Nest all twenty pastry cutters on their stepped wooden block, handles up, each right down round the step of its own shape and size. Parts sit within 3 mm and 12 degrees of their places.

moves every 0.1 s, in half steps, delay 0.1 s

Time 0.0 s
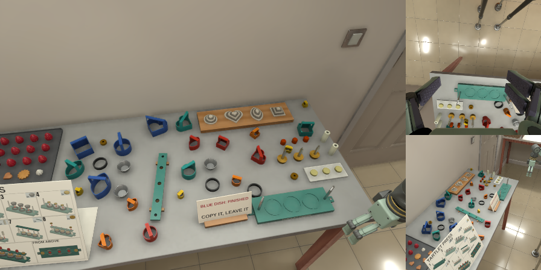C549 R617678322500600500403500475120e661658254

hold
B503501500
B509505499
B518510497
B528515496
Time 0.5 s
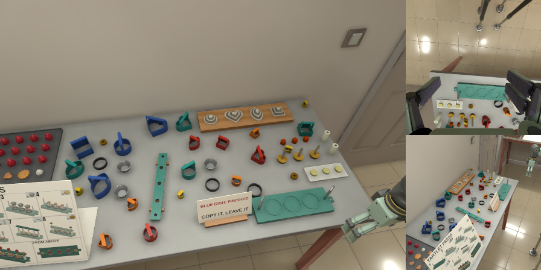C549 R615678325500600500403500475120e658658257

B538519495
B545523495
B551526494
B556528493
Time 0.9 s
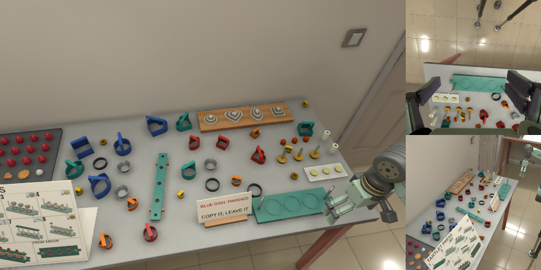C549 R604678339500600500403500476120e646658271

B560530492
B562531492
B564532491
B562532492
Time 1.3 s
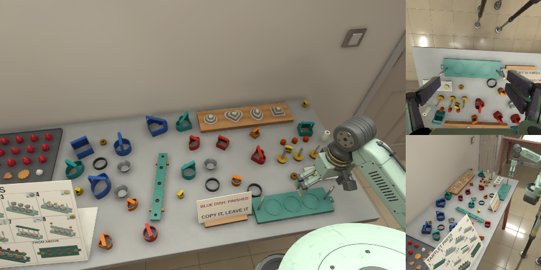C549 R588678361500600500402500479120e628658291

B558530492
B556529493
B551526493
B544522495
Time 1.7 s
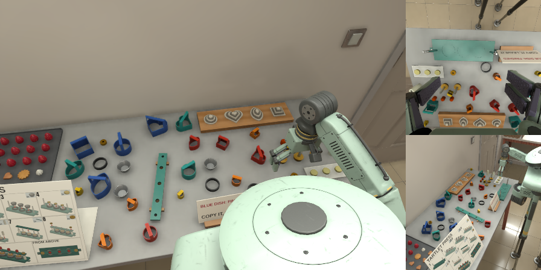C549 R573678381500600500402500481120e612658310

B536518495
B528514496
B519510497
B509505499
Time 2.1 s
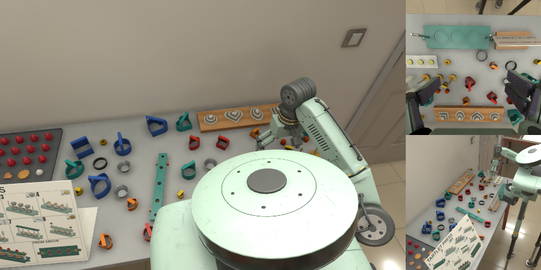C549 R566678392500600500402500482120e604657321

hold
hold
hold
hold
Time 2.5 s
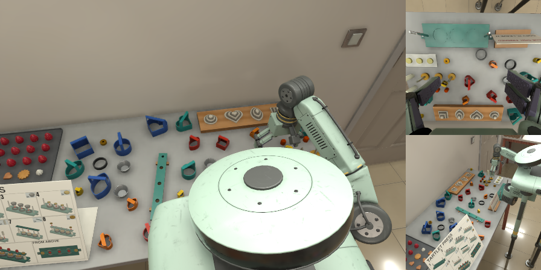C549 R566678392500600500402500482120e604658321

hold
hold
R484502499500498500460e506508514
R466504499500496500460e503506522
R444506498500492500460
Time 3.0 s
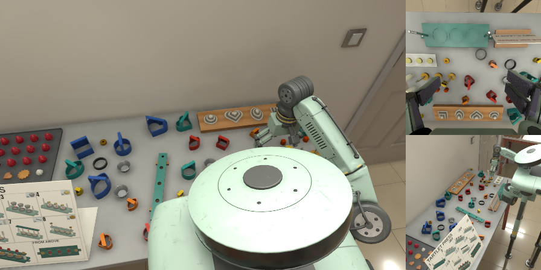C549 R564678392500600500402500481118e605658323

R426506497500490500460e497492538
R406506495500486500460e498496560
R394510494500484500460e495498578
R388510496500484502460e487496590
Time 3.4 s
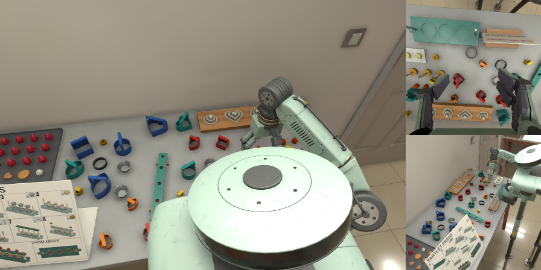C549 R547679391501600500404501473086e604657335

R388510496500484502460e481496601
R390510494500484502460e470496609
R386510494500484502468e456486607
R384510496498484502500
